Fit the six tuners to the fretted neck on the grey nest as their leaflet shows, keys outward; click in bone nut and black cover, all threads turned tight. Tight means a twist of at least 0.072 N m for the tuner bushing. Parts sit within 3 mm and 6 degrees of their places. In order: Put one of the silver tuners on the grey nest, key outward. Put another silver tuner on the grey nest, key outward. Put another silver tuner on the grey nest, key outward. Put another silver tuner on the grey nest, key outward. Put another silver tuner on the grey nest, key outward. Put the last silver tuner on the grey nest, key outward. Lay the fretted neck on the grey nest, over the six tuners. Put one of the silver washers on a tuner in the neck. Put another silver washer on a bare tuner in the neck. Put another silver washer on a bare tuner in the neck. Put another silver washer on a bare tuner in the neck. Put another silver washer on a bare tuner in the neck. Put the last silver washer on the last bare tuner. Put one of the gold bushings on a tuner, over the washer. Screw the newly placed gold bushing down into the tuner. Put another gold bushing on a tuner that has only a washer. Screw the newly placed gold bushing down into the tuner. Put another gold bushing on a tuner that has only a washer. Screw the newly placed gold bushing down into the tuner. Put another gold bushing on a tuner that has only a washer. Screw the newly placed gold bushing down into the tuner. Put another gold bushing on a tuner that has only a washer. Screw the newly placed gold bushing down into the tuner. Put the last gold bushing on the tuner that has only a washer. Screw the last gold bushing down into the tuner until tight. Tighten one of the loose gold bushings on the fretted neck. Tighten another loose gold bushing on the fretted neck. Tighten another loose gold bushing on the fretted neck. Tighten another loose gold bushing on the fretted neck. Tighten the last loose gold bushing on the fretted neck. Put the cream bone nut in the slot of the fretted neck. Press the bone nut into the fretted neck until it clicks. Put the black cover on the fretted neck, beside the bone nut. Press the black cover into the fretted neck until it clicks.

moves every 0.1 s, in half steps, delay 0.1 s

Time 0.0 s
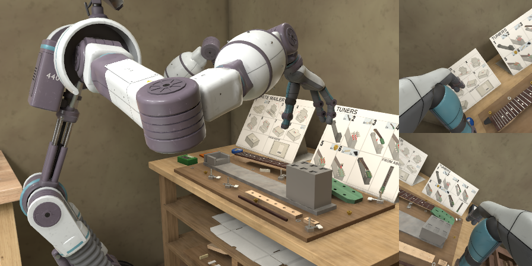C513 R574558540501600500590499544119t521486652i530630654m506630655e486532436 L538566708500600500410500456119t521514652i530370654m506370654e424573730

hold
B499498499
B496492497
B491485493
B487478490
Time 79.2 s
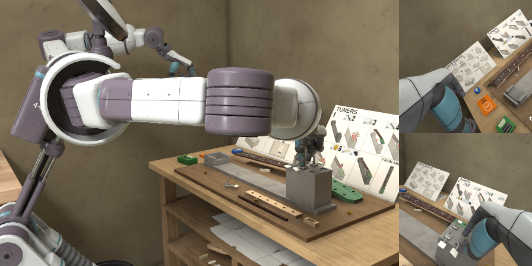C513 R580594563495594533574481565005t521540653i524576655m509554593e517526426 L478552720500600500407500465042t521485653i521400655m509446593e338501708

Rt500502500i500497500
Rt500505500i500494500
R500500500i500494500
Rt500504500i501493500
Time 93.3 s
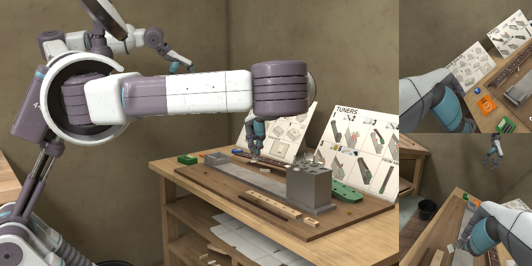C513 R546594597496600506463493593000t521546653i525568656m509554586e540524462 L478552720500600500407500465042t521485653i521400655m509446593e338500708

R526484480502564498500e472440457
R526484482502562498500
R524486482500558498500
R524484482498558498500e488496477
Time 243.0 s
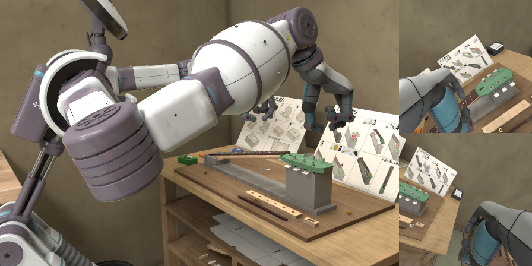C513 R570552478500600500594500535006t524539634i526577635m509554593e469537394 L547569583499600500412499452014t525465633i526418636m509445593e486535680

L549512404498498498500e546410416
L549512404498498500500e549456406
L549512404498498500500e549494404
L549522406498498498500e545512406
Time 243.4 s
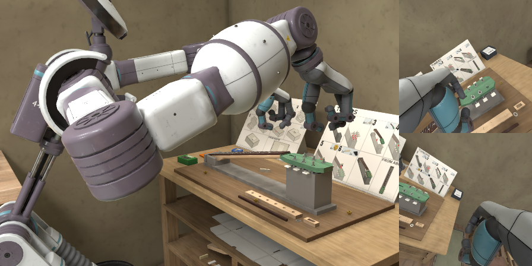C513 R570552477500600500594500535006t524539634i526577635m509554593e469536394 L557572562499600501413499450014t525465633i526418636m509445593e497518661

L546536412498498498500e538520411
L537556423498498498500e531532423
L527582444498498498500e523550442
L517596467e513556469
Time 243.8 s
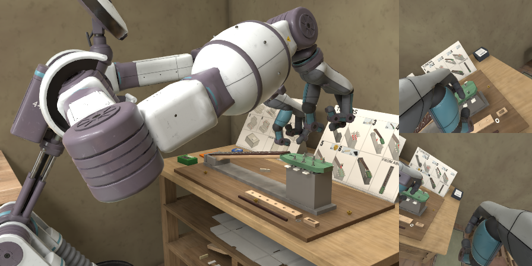C513 R570552477500600500594500535006t524539634i526577635m509554593e469537394 L566581544499600501414500448013t525465633i526418636m509445593e505521641

L507606487e505578490
L502610498
L500614502498498500500e496604502
L500608500e492604499
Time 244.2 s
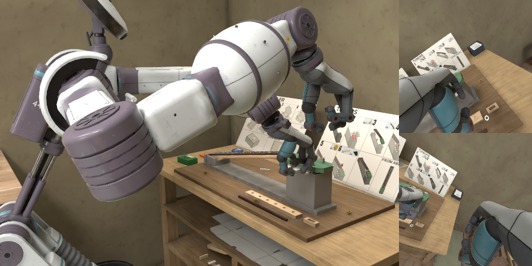C513 R570552478500600500594500535006t524539634i526577635m509554593e468537394 L568604542500600501415500448013t525465633i526418636m509445593e507536636

L500604500e486612499
L502590500e484592499
L500572502e486568499
L500544502m499500500e488546499
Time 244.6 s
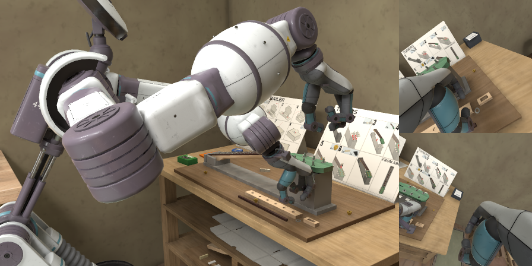C513 R570552477500600500594500535006t524539634i526577635m509554593e469537394 L567624541500600500415500447013t525465633i526418636m509446593e505558635

L500522502e492528501
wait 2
L500500500
L500502498
L503516492m501500500
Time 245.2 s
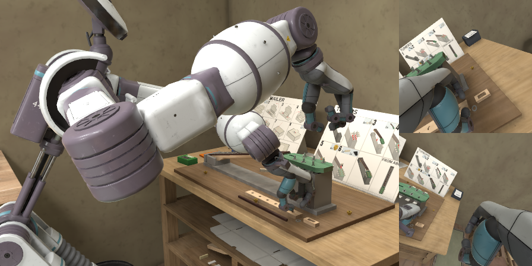C513 R570552477500600500594500535006t524539634i526577635m509554593e469537394 L567628542500600500415500447013t525465633i526418636m508446593e503564635

L505530486
L503534486
L503528490e493530489
L500522496e491536493
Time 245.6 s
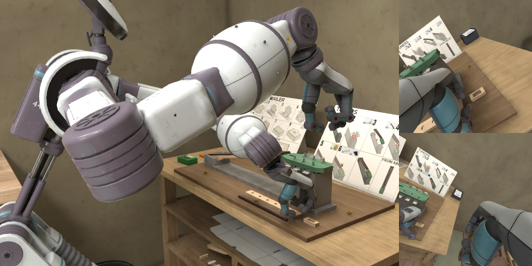C513 R570552477500600500594500535006t524539634i526577635m509554593e469537394 L568633539500600500415500447013t525465633i526418636m509446593e503567633

L500520500e488534497
Le492520499
L500504500
hold
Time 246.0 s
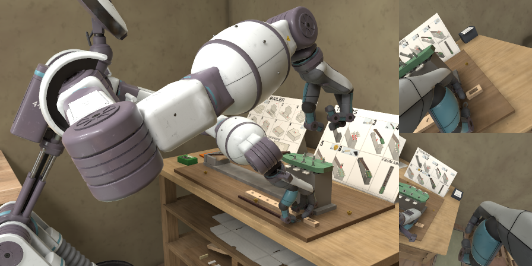C513 R570552478500600500594500535006t524539634i526577635m509554593e468536394 L568637539500600500415500447013t525465633i526419635m509446593e501573632

Lt500499500i500501500
Lt499496500i500505500
hold
Lt500497500
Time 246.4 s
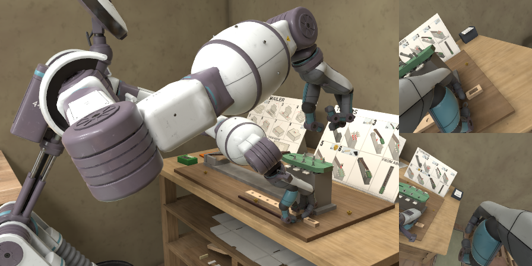C513 R570552478500600500594500535006t524539634i526577635m509554593e468537394 L568637539500600500415500447010t524463633i526421635m509446593e501573632

Lt500498500i500504500
Li500504500
Lt500498500i500504500
Lt500497501i500504501
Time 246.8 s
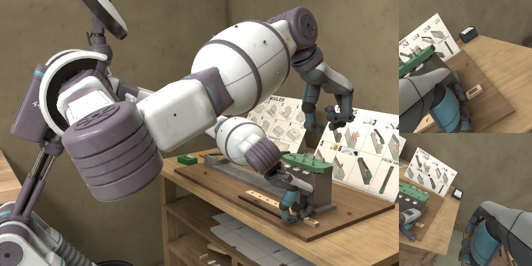C513 R570552477500600500594500535006t524539634i526577635m509554593e468537394 L568637539500600500415500447005t524460633i527425635m509446593e501573632

Lt500496501i500504501
Lt500496500i500504501
Lt500496499i500505500
Lt500499499i500501499
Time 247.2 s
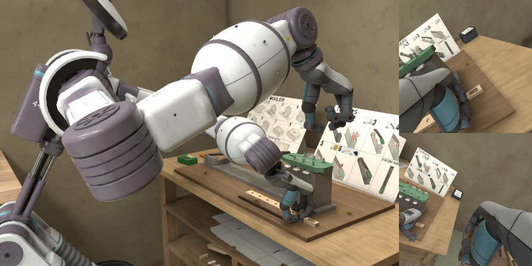C513 R570552478500600500594500535006t524539634i526577635m509554593e468537394 L569637539500600500415500447000t524457634i527428636m509446593e501573632

Lt501497498i501503498m500500497
Lm500501496
Lt501496498i501504498m500501496
Lm500500496
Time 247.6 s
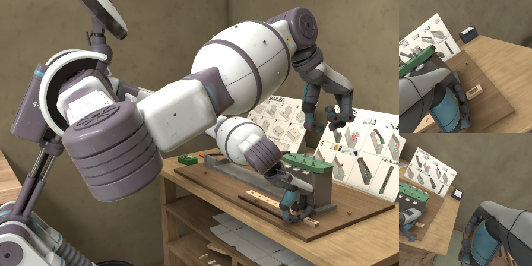C513 R570552478500600500594500535006t524539634i526577635m509554593e468537394 L568637539500600500415500447000t524457634i527428635m509446590e501573632

Lm500500496
Li500504499m500500496
hold
L500498498m500500497
